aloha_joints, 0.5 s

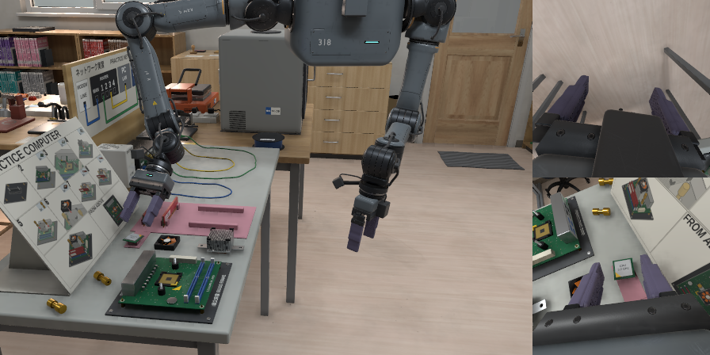R joints -22 87 -47 107 32 -36 -84, 352 -576 843, 69 -35 -63, -45 -89 0, 55. L joints 1 -7 -28 90 -6 -91 84, 389 -17 779, 1 -12 -99, 77 -63 9, 94. Torso joints 478. Base. Camera 1406 -369 1360, -92 10 -37, 10 99 1
[0.016, -0.128, -0.492, 1.577, -0.101, -1.584, 1.471, 1.00, -0.389, 1.525, -0.815, 1.862, 0.559, -0.628, -1.473, 0.59, 0.478, 0.000, 0.000, 0.000]

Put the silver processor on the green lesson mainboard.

[0.016, -0.128, -0.492, 1.576, -0.101, -1.584, 1.471, 1.00, -0.326, 1.398, -0.783, 1.732, 0.473, -0.569, -1.516, 0.59, 0.478, 0.000, 0.000, 0.000]
